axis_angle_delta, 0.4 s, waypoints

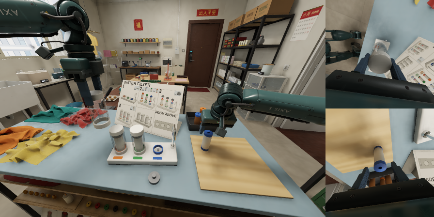R 478 -250 121, 34 -7 -94, 20 98 0, 63. L 476 186 297, -1 0 -100, 100 -7 -1, 55. Base. Head -5 28. Camera 121 -8 432, 88 -8 -46, -9 -100 0

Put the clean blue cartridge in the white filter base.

right position: 1.0 -0.2 -2.6; rotation: 0.07 -0.92 -0.39 0.1
left position: 0.0 0.1 0.1; rotation: -0.33 0.39 -0.86 0.8; gripper: 4.5
base: 0.1 0.0 0.0
